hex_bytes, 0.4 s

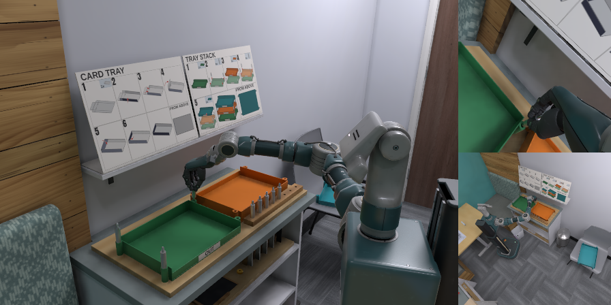R -127 646 1305, -13 99 6, -92 -15 35, 3, tips 15 37 124, 21 50 124, 3 60 125, -13 51 121, -27 53 109. Base. Camera 1566, 0 36 93, 100 0 0

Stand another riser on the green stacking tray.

8017EE8AE800800800FFF7FD7E580D7F57E67F8803813804800800800800800800800800800
